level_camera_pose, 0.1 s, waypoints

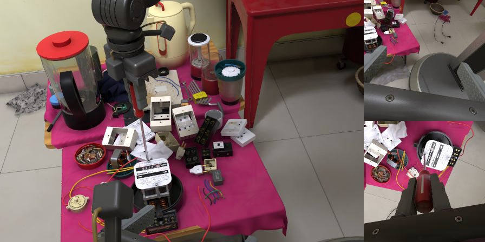R -136 520 668, 0 100 0, 64 0 -76, 20. L -19 380 250, 39 49 78, 91 -5 -42, 110. Camera 808, -6 66 75, 100 9 0
R466630417500600500564500424020 L495595312539549578591495458110

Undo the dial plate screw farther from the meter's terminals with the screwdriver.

R465630417500600500593500464000
